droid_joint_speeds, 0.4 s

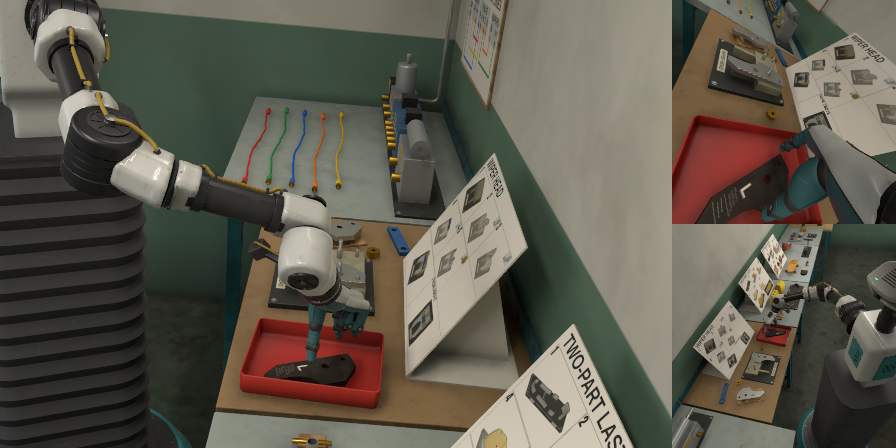R joints -13 74 76 111 -51 -62, 352 -583 61, 0 0 -100, 85 53 0, 85, tips 13 -3 125, 24 88 129, 4 107 125, -10 43 56, -22 42 51. Torso joints 435. Base. Camera -95 -1536 764, 38 82 -42, 92 -38 9

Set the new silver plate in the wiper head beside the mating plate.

[-0.01, 0.09, 0.70, -0.53, 0.21, 0.91, 0.00, 0.002, -0.018, -0.003, 0.001, 0.029, -0.006, 0.005, -0.005, 0.000, 0.001, -0.006, 0.014, -0.002, -0.005, 0.014, 0.000, 0.000, 0.000, 0.000]
